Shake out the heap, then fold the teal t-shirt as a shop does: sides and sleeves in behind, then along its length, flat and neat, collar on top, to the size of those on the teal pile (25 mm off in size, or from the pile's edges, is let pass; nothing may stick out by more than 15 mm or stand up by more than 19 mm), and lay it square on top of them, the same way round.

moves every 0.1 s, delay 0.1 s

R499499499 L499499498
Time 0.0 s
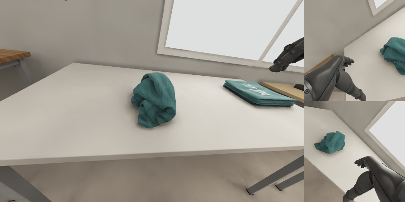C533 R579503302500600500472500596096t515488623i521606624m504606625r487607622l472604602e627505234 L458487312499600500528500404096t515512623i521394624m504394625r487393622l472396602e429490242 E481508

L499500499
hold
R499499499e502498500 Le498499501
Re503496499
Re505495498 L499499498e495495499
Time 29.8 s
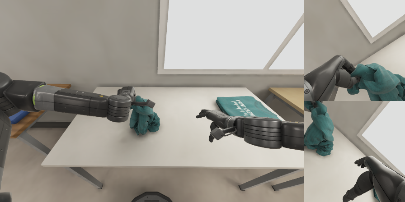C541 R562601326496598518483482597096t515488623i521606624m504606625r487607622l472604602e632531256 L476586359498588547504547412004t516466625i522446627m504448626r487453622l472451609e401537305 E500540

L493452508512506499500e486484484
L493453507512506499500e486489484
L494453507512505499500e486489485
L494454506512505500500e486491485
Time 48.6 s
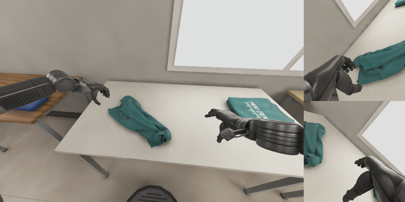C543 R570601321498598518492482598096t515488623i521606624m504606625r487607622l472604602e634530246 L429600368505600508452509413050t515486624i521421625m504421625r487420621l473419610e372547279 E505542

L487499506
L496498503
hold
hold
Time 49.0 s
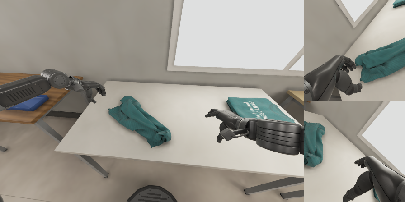C543 R570601321498598518492482598096t515488623i521606624m504606625r487607622l472604602e635530246 L424600371505600507449509415050t515486624i521421625m504421625r487420621l473419610e372548279 E505542

hold
hold
L506506498t500497500i500503500m500503500r500503500l500501500
L513514497500501501500t500496500i500502500m500501500r500504500l500504500
L521524497499503501500t501486498i500507499m500504499
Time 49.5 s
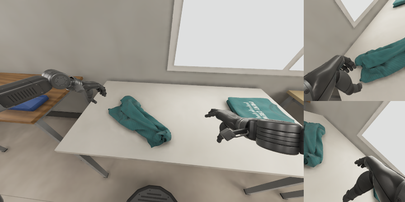C543 R570600321498598518492482598096t515488623i521606624m504606625r487607622l472604602e635530246 L425601371505600507449509415048t515485624i521422625m504422625r487422621l473419610e372548279 E505542

L525531497499503501500t500498500i500501500m500501500
L527536496499503501500t500490498i500506499m500504499
L526538496499503501500t499505501i500499501m500501501e510506517
L523539496499504501500e512506519
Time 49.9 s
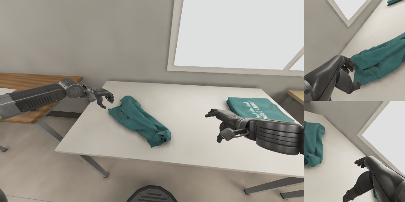C543 R570601321498598518492482598096t515488623i521606624m504606625r487607622l472604602e634530246 L435614369503600505445506417035t516476623i521427625m504425625r487424621l473422610e375550284 E505542

L520540497499504501500
L517542498499503501500i500499500
L514542498499503501500
L512543498499502500500
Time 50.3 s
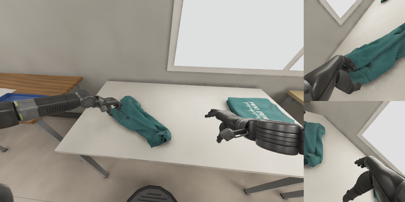C543 R570601321498598518492482598096t515488623i521606624m504606625r487607622l472604602e634530246 L442631368502600504441504419041t515481625i521425626m504425626r487424621l473422610e379554291 E505542

L509541499
L506535499
L504527499e508510508
L502517499
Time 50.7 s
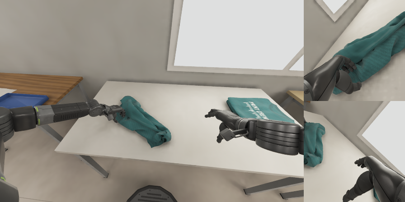C543 R570601321498598518492482598096t515488623i521606624m504606625r487607622l472604602e634530246 L446645368502600502440503420042t515481625i521425626m504425626r487424621l473422610e384561296 E505542

L500510500
L499507500
L500506499
L500503499
